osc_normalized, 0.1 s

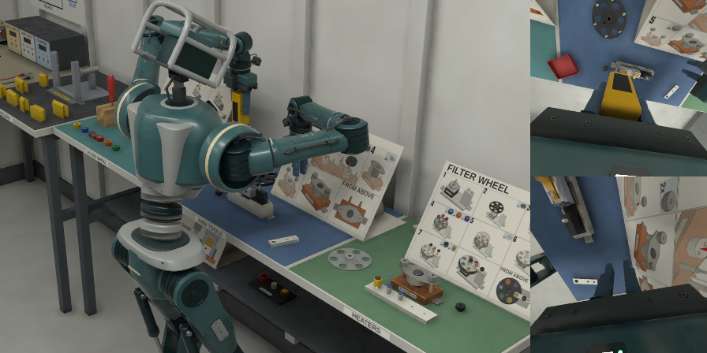R 410 -74 151, 1 0 -100, 100 0 1, 18. L 354 143 305, 1 0 -100, 1 -100 0, 42. Base. Camera -1164 -1773 1193, 59 69 -42, 77 -64 1

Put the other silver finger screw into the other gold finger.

[0.000, 0.000, 0.000, 0.000, 0.000, 0.000, 0.68, -0.041, -0.123, -0.015, 0.000, 0.000, 0.000, 0.42, 0.000, 0.000, 0.000]
